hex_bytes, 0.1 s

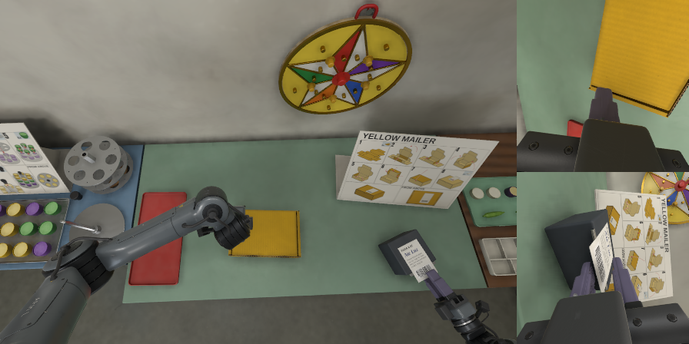R 543 856 -20, -39 21 89, -8 -98 19, 27. L -61 789 149, 0 95 31, 0 31 -95, 0. Base. Head 0 69. Camera 938, 0 93 36, 100 0 0

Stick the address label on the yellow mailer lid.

800800800800800800FEE800800800800800800FFA800800800800800
